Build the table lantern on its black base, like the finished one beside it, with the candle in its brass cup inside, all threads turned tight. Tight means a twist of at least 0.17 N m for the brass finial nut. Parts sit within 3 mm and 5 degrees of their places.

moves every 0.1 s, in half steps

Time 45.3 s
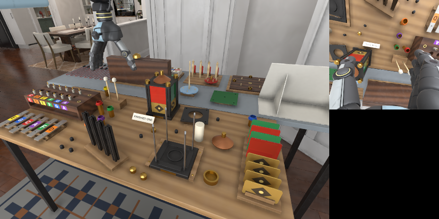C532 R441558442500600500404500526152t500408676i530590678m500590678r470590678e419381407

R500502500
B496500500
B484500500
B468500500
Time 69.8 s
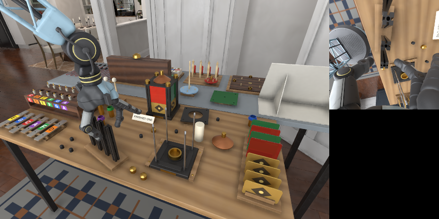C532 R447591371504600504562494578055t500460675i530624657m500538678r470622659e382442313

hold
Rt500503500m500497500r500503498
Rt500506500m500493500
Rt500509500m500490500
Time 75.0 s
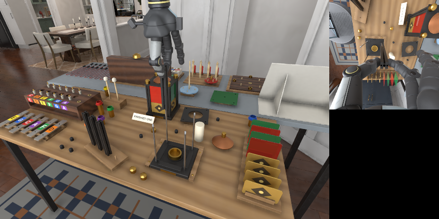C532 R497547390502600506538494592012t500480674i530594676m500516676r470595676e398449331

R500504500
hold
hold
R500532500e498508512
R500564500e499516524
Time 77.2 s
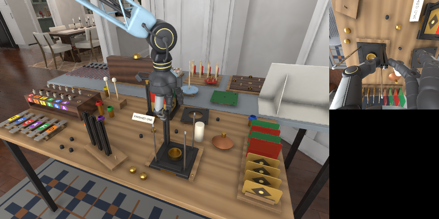C532 R497590390502600506537494593017t500478675i530594676m500519678r470595676e404462348

R498438498t500500499m500500499e480476471
R485412496500504500500t500498499i500502499m500502499r500502499e466464456
R467404493500506500500t500493500i500511494m500508500r500511494e454458444
R438424489500508500500t500489501i500517491m500512501r500517491e444456435
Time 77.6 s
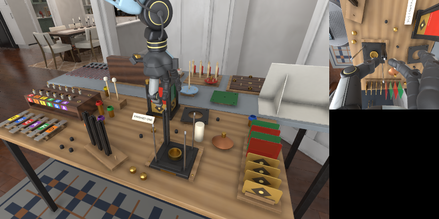C532 R493572389503600506540493592025t500475674i530600673m500523677r470602673e398456341

R417452484498510500500t500487501i500522487m500513501r500521486e450448418
R400474482498514500500t500491501i500517489m500509501r500514490e469438397
R392486479498516500500i500511492r500511492e489430378
R383494476498516502500i500507494r500508494e504434372
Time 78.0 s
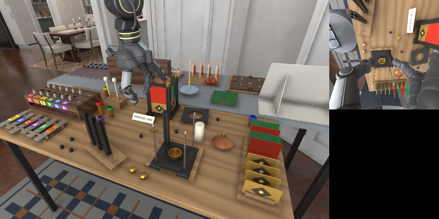C532 R473567385504600506549493587046t500465676i530621660m500534678r470622660e391444321

R375504475498516502500e517442374
R371514476498518502500t500499500r500502498e530450381
R373524476500518500500i500502499e532462400
R378536477500516500500e514478431
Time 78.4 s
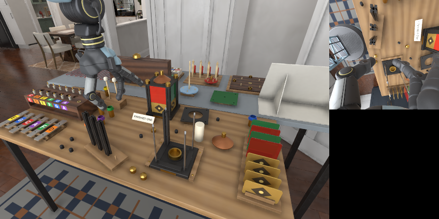C532 R448569381505600505559493581047t500464676i530625657m500534678r470624657e396434298

R404546481500512502500e492494473
R444552490498506502500e481506509
R479542497
R498524498
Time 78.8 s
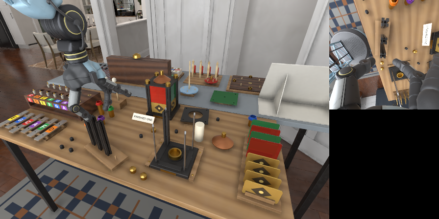C532 R438578379504600504562494578047t500464676i530625657m500534678r470624657e393435297

hold
hold
hold
R500530502
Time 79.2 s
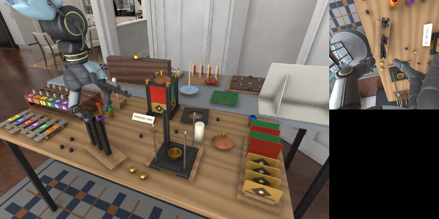C532 R438578379504600505562494578047t500464676i530625657m500534678r470624657e393435298

R500556502500502500500
R500572502
R500562500
R502538498
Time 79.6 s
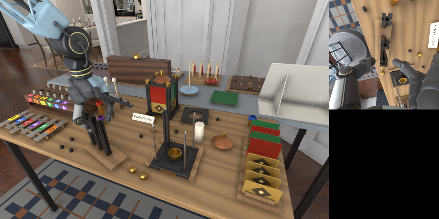C532 R438591379504600504562494578047t500464676i530625657m500534678r470624657e390439308

hold
hold
hold
R500502500
Rt500503500m500497500
